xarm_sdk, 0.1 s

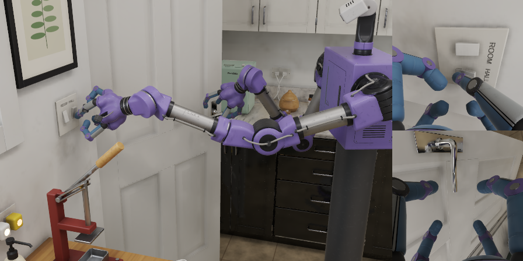R 510 -411 1078, 49 -49 -72, 13 86 -50, 99, tips 0 -59 179, 59 0 179, 0 60 179, -59 0 179. L 1016 134 1239, 91 -32 -26, 41 60 69, 14, tips 0 -1 178, 34 0 132, 0 -35 132, -34 0 132. Camera 640 1608 1716, -1 -94 -34, -100 2 -1
right.set_servo_cartesian([510.2, -410.9, 1077.7, -145.2, 29.2, -169.9])
right.set_gripper_position(432)
right.move_thumb(0.0, -59.4, 179.1)
right.move_index(59.5, 0.1, 179.0)
right.move_middle(0.3, 59.5, 179.0)
right.move_ring(-59.0, -0.2, 178.8)
left.set_servo_cartesian([1015.9, 134.2, 1239.2, 111.0, 42.7, 85.3])
left.set_gripper_position(62)
left.move_thumb(0.0, -0.7, 178.4)
left.move_index(34.4, 0.2, 132.4)
left.move_middle(0.2, -34.5, 132.2)
left.move_ring(-34.2, -0.1, 131.9)

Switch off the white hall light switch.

right.set_servo_cartesian([510.2, -411.1, 1077.6, -145.2, 29.2, -169.9])
right.move_thumb(0.0, -59.3, 179.3)
right.move_index(59.5, 0.1, 179.2)
right.move_middle(0.2, 59.3, 179.1)
right.move_ring(-59.4, -0.3, 178.9)
left.set_servo_cartesian([1015.6, 133.1, 1239.1, 111.0, 42.7, 85.3])
left.set_gripper_position(70)
left.move_thumb(0.0, 1.1, 179.4)
left.move_index(34.7, 0.2, 132.5)
left.move_middle(0.3, -34.6, 132.1)
left.move_ring(-34.3, -0.1, 131.8)
